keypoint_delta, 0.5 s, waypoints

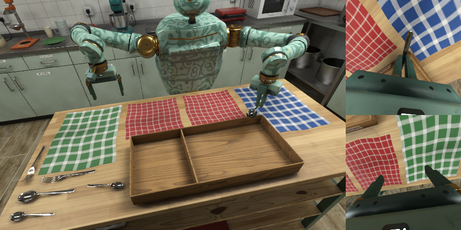R -310 423 679, 0 100 0, -98 0 -20, 110. L 361 502 662, -1 100 1, 76 1 -65, 8. Base. Camera 606, -4 63 77, 100 6 0

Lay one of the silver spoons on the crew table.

R500500500 L419514551485500501512500502
